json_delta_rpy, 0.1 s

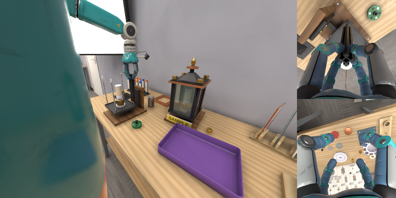R 274 -328 1152, 1 0 -100, 78 63 0, 60, tips 0 -36 123, 36 0 123, 0 37 123, -37 0 123. L 351 604 1013, 2 2 -100, 18 -98 -2, 11, tips 0 12 122, 12 0 122, 0 -12 122, -12 0 122. Base. Head 57 24. Camera 126 78 1129, 49 77 -41, 84 -54 0

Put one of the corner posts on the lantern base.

{"left": {"position": {"x": 0.4, "y": -0.1, "z": -9.0}, "grip": 0.00}}
